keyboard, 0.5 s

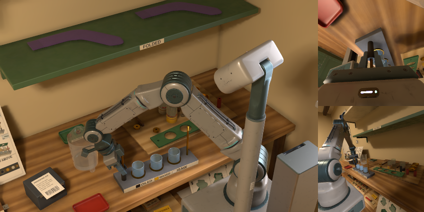R -152 1250 1258, 41 91 5, -11 0 99, 18. Base. Camera 1328, -1 60 80, 100 1 0

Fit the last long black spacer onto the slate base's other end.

> f1 z11
